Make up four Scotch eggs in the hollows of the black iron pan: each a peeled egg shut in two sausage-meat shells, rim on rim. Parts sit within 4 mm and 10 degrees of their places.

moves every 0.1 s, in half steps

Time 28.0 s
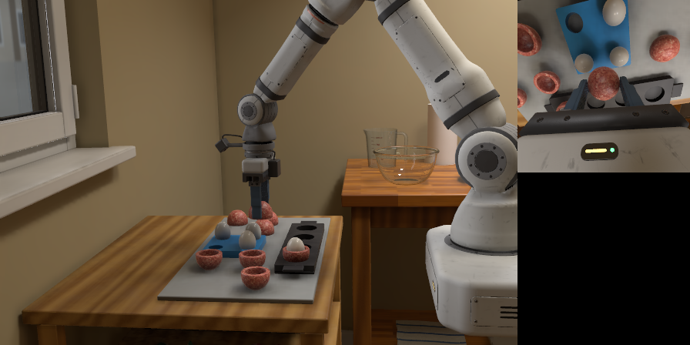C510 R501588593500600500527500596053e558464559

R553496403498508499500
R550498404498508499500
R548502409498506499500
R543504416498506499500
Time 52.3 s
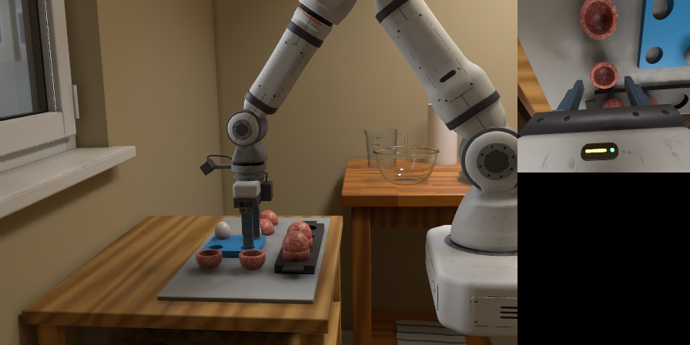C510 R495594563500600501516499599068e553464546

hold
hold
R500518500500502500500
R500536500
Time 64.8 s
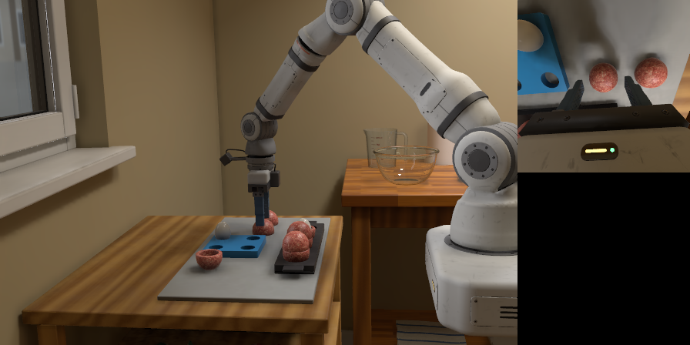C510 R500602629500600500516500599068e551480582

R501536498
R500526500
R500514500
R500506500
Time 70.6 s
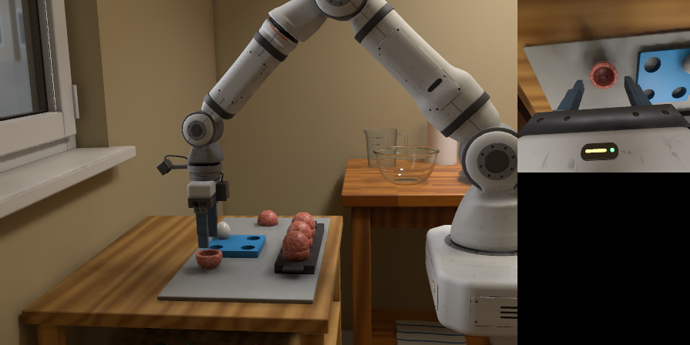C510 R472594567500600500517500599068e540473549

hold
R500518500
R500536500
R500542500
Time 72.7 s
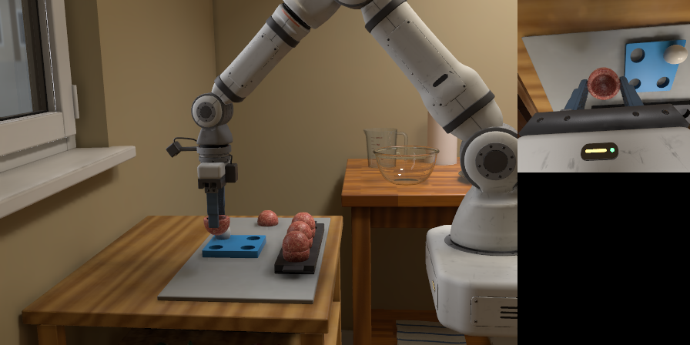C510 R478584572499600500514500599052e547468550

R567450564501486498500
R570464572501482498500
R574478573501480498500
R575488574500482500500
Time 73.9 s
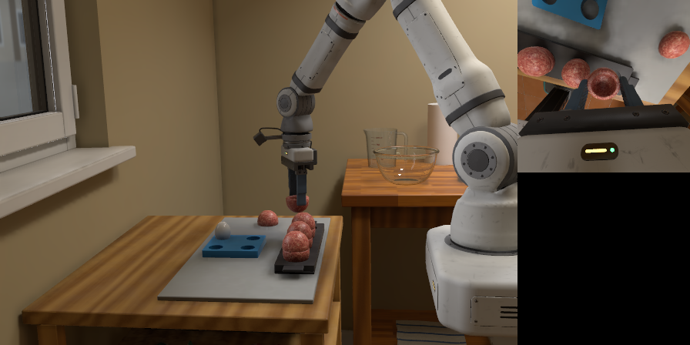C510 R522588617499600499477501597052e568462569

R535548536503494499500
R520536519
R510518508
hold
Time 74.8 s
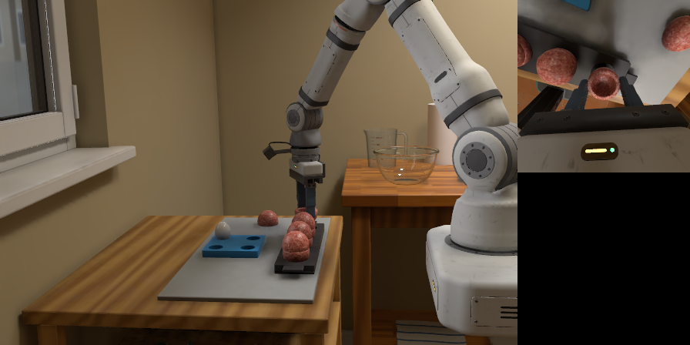C510 R527597621500600500475500597052e567466575

R499534497
R498526499
R500514500
R502506501500500500511
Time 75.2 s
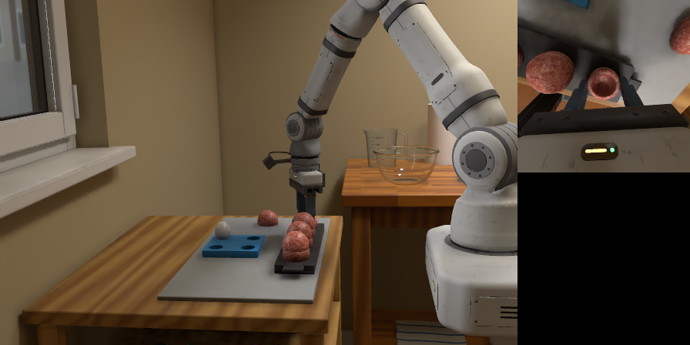C510 R526601621500600500475500597052e564468578

R500502500
hold
hold
hold
hold
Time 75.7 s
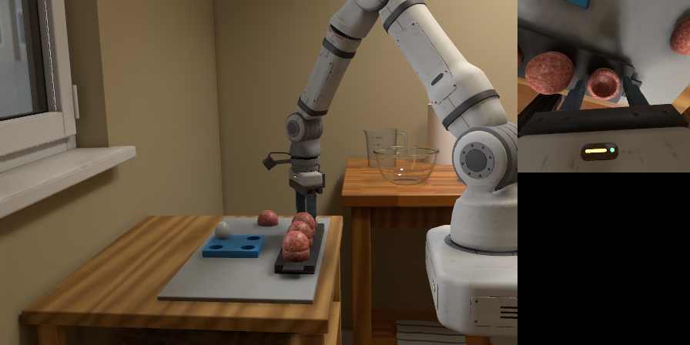C510 R526601621500600500475500597063e564469578

R500480500
R500458500500500500487
R503440499
R499438497
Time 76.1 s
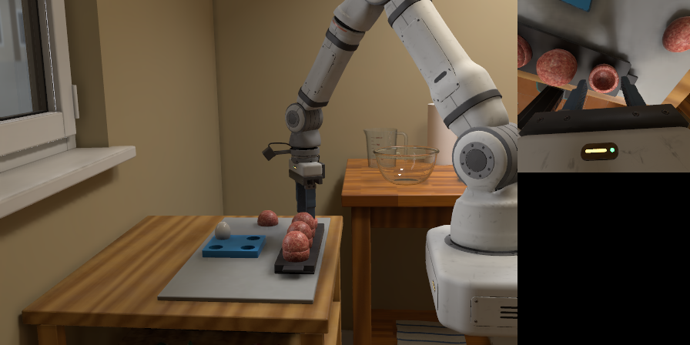C510 R526594621500600500475500597052e567465574

R480450496500504500500
R456468491498508499500
R429482484498514499500
R410492478500522500500
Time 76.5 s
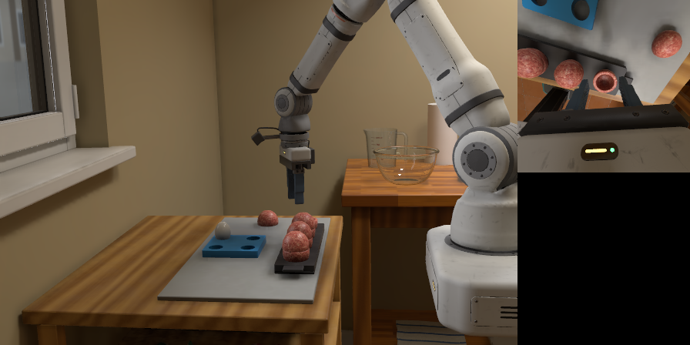C510 R518586619500600500480500598050e566464570

R400496474500526500500
R398500475499528502500
R397504477499528502500
R400508476499528502500
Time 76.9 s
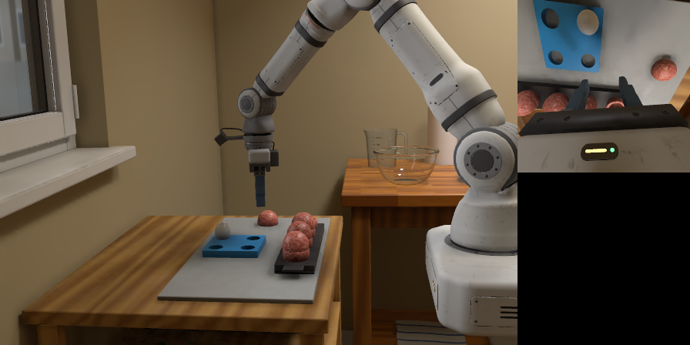C510 R497586614500600500500500600050e555469570

R406512477499526502500
R416516478500522500500
R437516485500514500500
R459514490
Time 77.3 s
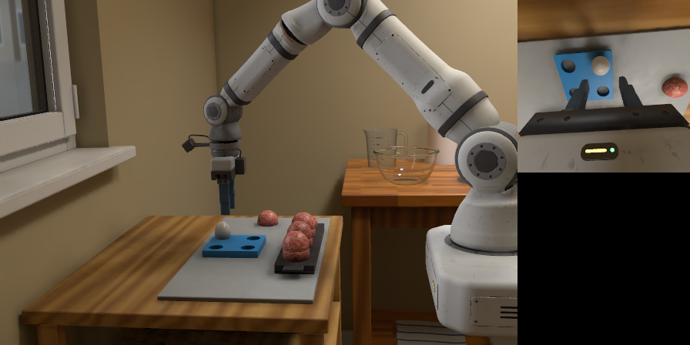C510 R479589609501600500516500599050e544477569

R482508497
R494502498499500502500
R500500500
hold
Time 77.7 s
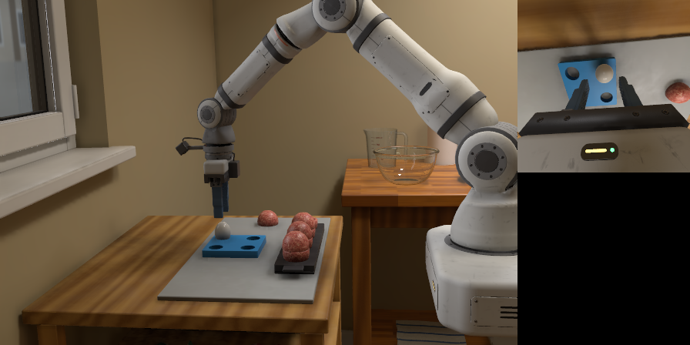C510 R477590609500600500516500599050e543479569

hold
hold
R500516500
R500534500
R500542500
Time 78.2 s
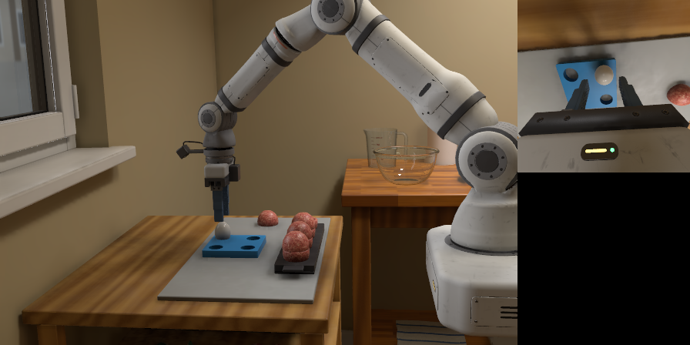C510 R477594609500600500516500599050e542480570

R500536500
R502526501
R502516501
R500508500
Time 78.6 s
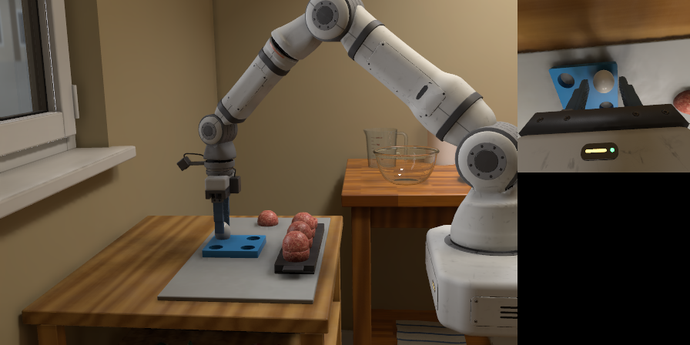C510 R477600609500600500516500599050e540483571

R500504500
hold
R500500500500500500480
hold
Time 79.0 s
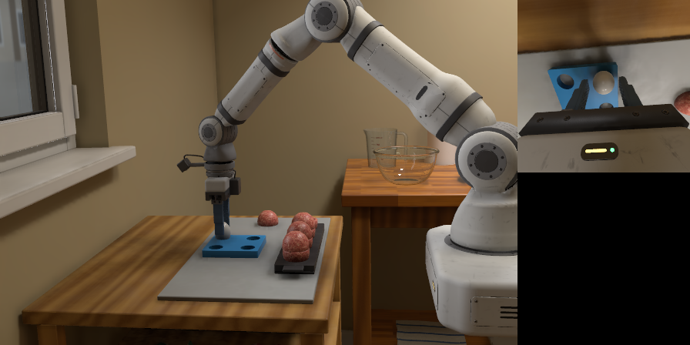C510 R477600609500600500516500599050e539483571

hold
hold
hold
hold
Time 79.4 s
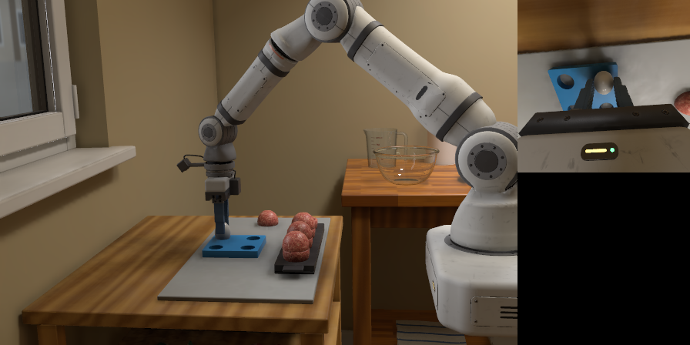C510 R477600609500600500516500599032e539483571

hold
hold
R502482501
R506466502
R524462505
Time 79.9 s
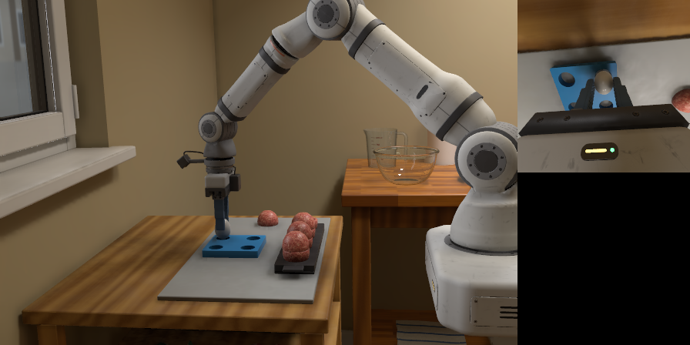C510 R477597609500600500516500599031e541481571

R547468511
R573472517
R591476520
R599482523
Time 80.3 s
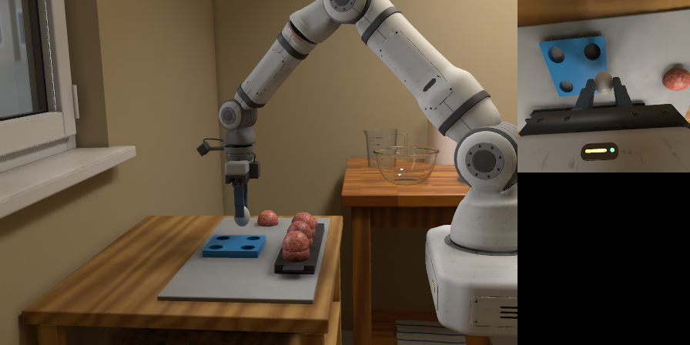C510 R491591612500600500516500599031e550473571

R600486524
R599488523
R599490523501500498500
R592494523
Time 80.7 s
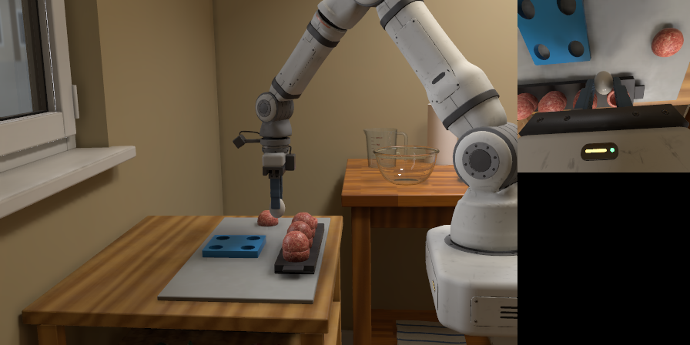C510 R512589617499600500516500599031e562466571

R585496520
R563500515
R544502509
R520502504
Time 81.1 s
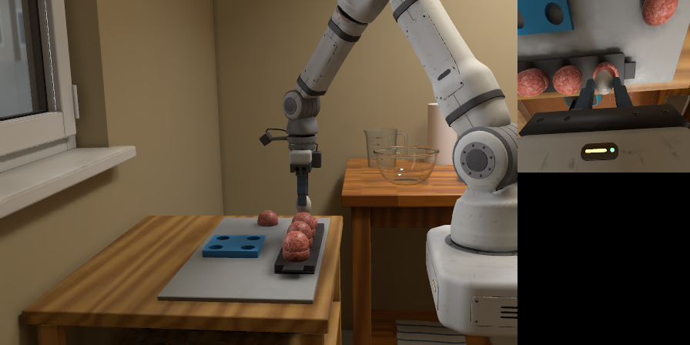C510 R526589620500600500516500599031e569463572

R506500502
R500500500
hold
R500502500
R500518500
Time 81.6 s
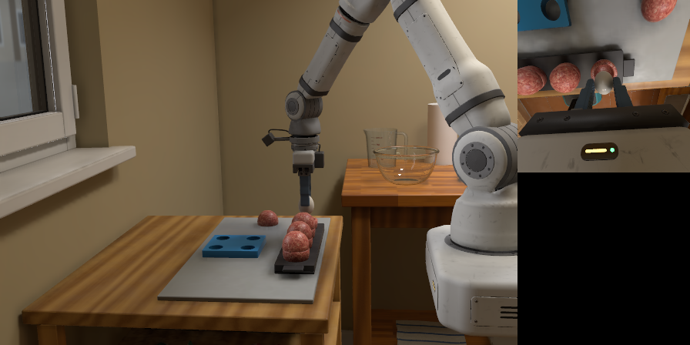C510 R526589621500600500516500599031e570463572

R500534500
R500538500
R500532500
R500522500
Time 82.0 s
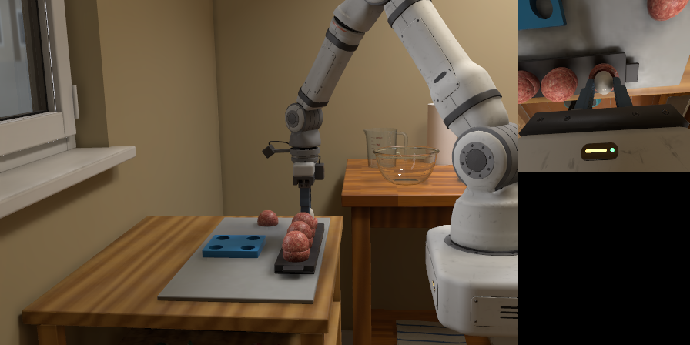C510 R526597621500600500516500599031e567466575

R500514500
R500508500
R500504500500500500515
hold
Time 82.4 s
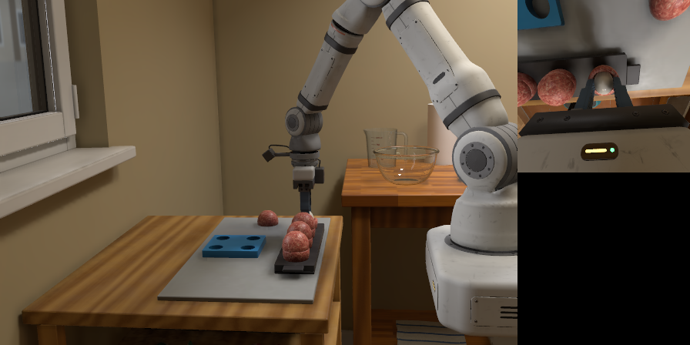C510 R526598621500600500516500599031e566467576

R500500500
hold
hold
hold
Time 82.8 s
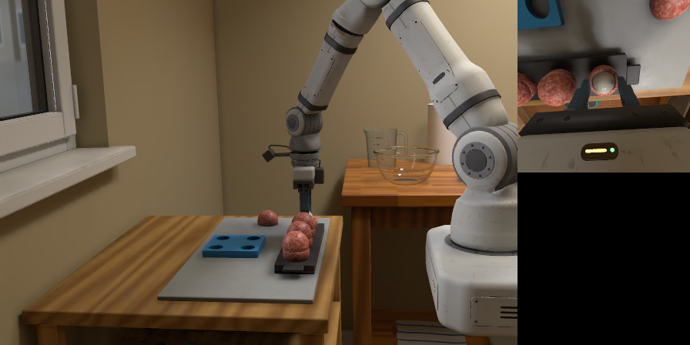C510 R526598621500600500516500599046e565467576

hold
hold
R500480500
R499462502500500500522
R494456510
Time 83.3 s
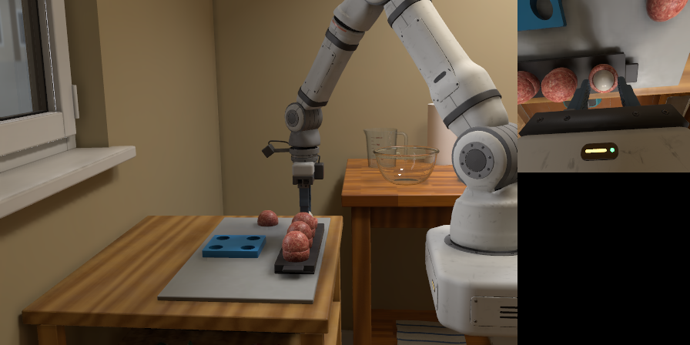C510 R526594621500600500516500599046e567466575

R484464524
R462478549
R448490569
R439500581
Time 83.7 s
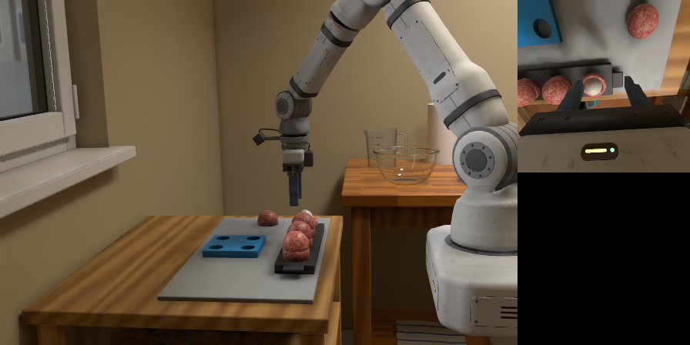C510 R519589630500600500516500599068e565468578

R438506583
R442514578
R450518570
R462522551
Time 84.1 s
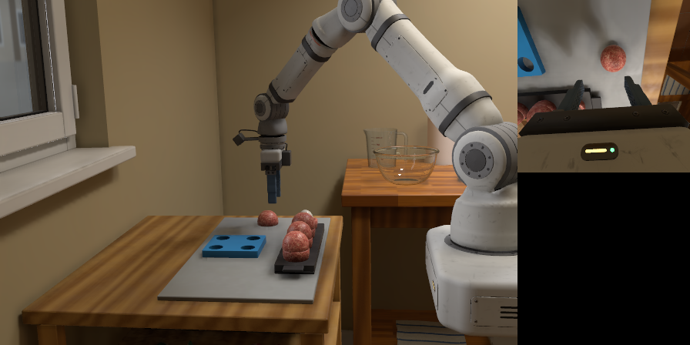C510 R507592646500600499516501599068e557480588

R476520533
R489512515
hold
R500498500
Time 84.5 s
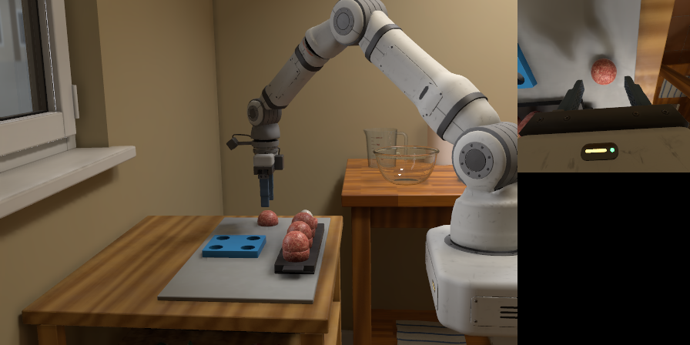C510 R504595651500600500516500599068e554485591

hold
hold
hold
R500518500
R500538500
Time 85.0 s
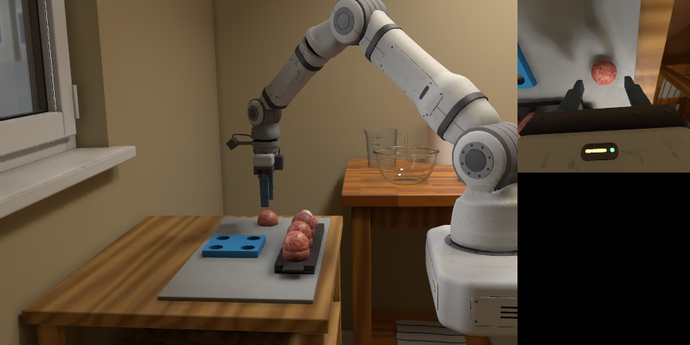C510 R504596651500600500516500599068e554485592

R499550502
R499548502
R500536500
R501526498
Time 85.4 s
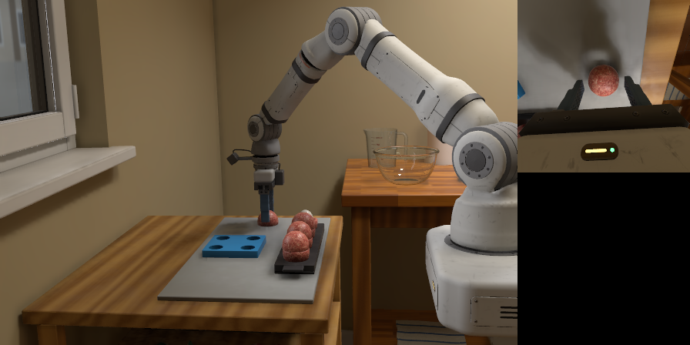C510 R504605651500600500516500599068e552490594

R500514500
R500508500
hold
hold
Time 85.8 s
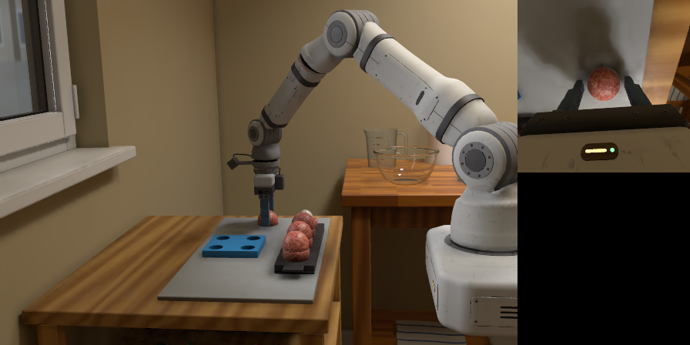C510 R504607651500600500516500599068e551491595

R500498500502500501483
hold
hold
hold
